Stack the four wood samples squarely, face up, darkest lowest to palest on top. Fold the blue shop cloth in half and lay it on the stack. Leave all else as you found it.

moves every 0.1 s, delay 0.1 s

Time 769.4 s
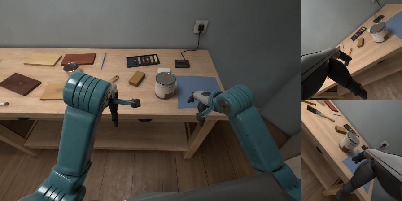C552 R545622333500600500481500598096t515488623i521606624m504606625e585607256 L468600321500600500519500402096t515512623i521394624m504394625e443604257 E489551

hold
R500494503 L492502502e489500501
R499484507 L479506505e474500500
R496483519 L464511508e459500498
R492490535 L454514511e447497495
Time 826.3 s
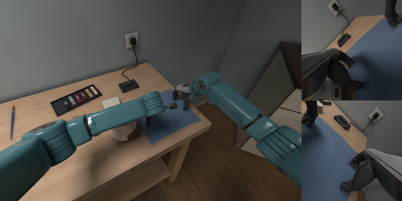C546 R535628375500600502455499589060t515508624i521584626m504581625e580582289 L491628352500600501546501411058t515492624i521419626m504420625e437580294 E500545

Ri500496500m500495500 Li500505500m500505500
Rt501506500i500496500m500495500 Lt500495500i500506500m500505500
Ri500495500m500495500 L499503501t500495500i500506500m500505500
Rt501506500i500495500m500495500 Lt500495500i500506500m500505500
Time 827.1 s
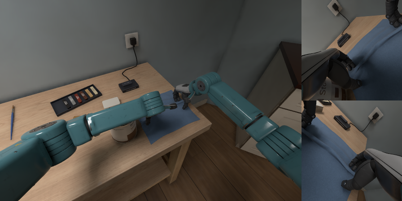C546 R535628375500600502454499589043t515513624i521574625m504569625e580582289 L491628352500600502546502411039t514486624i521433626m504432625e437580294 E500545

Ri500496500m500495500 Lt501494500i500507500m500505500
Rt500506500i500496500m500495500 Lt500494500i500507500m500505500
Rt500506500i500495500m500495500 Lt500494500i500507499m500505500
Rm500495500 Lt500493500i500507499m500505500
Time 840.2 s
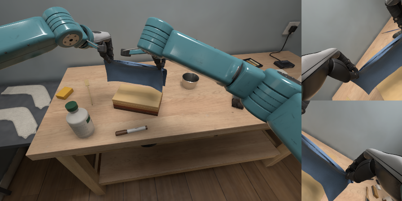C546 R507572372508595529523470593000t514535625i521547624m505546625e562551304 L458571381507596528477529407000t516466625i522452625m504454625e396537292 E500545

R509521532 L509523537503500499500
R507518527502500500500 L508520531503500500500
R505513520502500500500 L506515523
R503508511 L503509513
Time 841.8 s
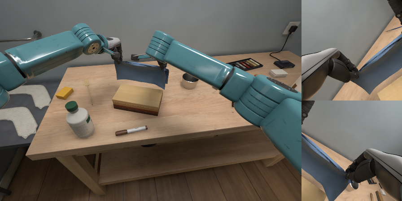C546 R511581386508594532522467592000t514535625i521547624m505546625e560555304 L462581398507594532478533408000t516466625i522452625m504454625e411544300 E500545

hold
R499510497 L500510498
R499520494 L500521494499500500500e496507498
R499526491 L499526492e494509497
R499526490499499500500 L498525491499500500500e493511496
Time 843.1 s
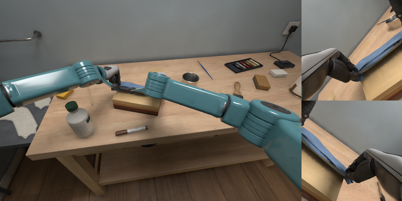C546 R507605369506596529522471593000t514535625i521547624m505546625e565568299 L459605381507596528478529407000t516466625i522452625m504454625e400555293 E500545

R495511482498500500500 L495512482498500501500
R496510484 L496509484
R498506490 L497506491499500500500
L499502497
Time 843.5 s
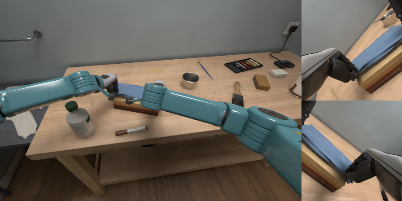C546 R505610362507596527522473594000t514535625i521547624m505546625e565572298 L457610374506596526478527406000t516466625i522453625m504454625e395558289 E500545

hold
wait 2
R500499500 Li496520489
Rt504528489i498487493m500494496 L500499500t502471489i497515493m500506496
R500498500t502512496i499502499m500505499 L500498500t500487496i499499499m500494499
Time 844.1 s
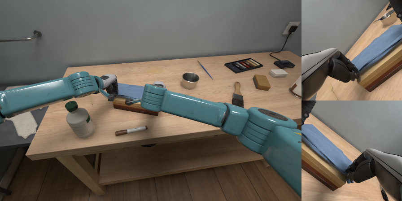C546 R506610361507596526522473594000t514535625i521547624m505546625e565573297 L457610373507596526478527406000t516466625i522452625m504454625e395558289 E500545

Rt502506499i500506501m500506500 L500498500t500493499i499496500m500493501
R500498500t502498499i500512501m500512500 L500498501t500500499i500488501m501488501
R500498500t502500500i500506500m500508501 L500498501t500499500i500494500m501493501
R500498500t501493500i500509499m500510500 L500498500t499506499i500490499m501490500
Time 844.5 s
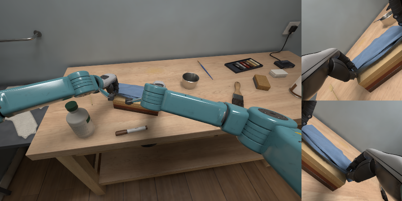C546 R506609361507596526522473594000t515538624i521554626m504553625e565573297 L457609373506596526478527406002t515462625i521446626m504446625e395558289 E500545

R500498500t500497500i500503500m500503500 L500498499t500502500i500498500m500498500
R500498500t500492500i500506500m500506500 L500498500t500507500i500494500m500495500
R500498500t500496500i500502500m500502500 L500498500t500504500i500498500m500498500
Rt500492500i500507500m500507500 L500498500t500509500i500493500m500493500
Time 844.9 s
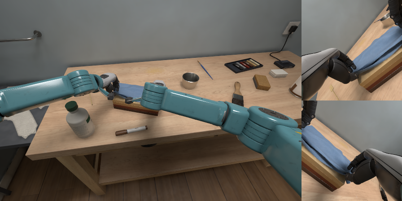C546 R506608361507596526522473594014t515533624i521562625m504562625e565572298 L457609373506596526478527406013t515466624i521438626m504439625e395557289 E500545

R500497499t500491500i500509500m500509500 L500497499t500510500i500491500m500490500
R498491495 L499492495m500492500
R497485491499501501500t500499500i500501500m500501500 L497485490t500501500i500499500m500499500
R497479489t500496500i500504500m500504500 L497479488499501500500t500504500i500497500m500497500e489485495
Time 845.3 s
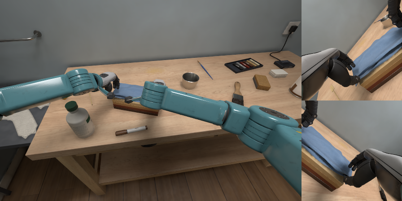C546 R505607360507596526522473594033t515523624i521571625m504571625e565572298 L457607372506596526478527406033t515477624i521429625m504429625e394557288 E500545

R497475489t500490500i500509500m500509500 L497475489t500509500i500492500m500492500
R498471491498500500500t500486500i500513500m500513500e499485506 L498471491498500501500t500514500i500487500m500486500
R498467493497500501500e498482507 L499467493497500501500
R498463495496500501500e496481507 L499463495497500501500t500506500i500494500
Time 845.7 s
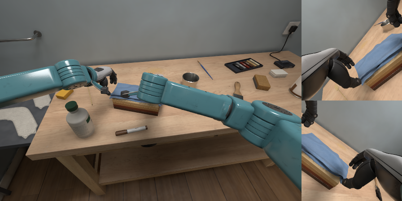C546 R504596356506597525523475594050t515515624i521579625m504580625e565568299 L455596368506597525477525406049t515485624i521422625m504421625e390550287 E500545

R499464497496500501500t500498500e495481507 L499464497497500501500
R500470498e498478507 L500470498497500500500
R500479499498500500500e500477506 L500478498497500500500
R500489499 L500488499
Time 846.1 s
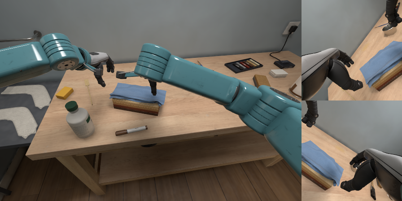C546 R504582354504598520523479595060t515509624i521584625m504584625e564559302 L455582366505598521477521405060t515491624i521416625m504415625e389542287 E500545

R500496500
hold
hold
hold
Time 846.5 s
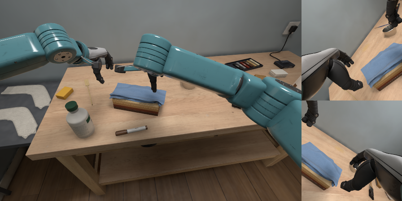C546 R504579354504598519523480595060t515509624i521584625m504584625e564556303 L455579366505598519477520405061t515491624i521416625m504415625e390541287 E500545

hold
hold
hold
hold
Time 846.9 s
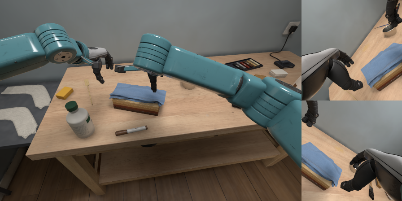C546 R504579354504598519523480595060t515509624i521584625m504584625e564556303 L455579366505598519477520405061t515491624i521416625m504415625e390541287 E500545

hold
hold
hold
hold
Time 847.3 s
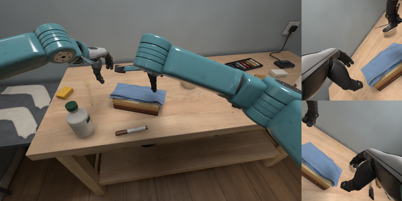C546 R504579354504598519523480595060t515509624i521584625m504584625e564556303 L455579366505598519477520405061t515491624i521416625m504415625e390541287 E500545

done
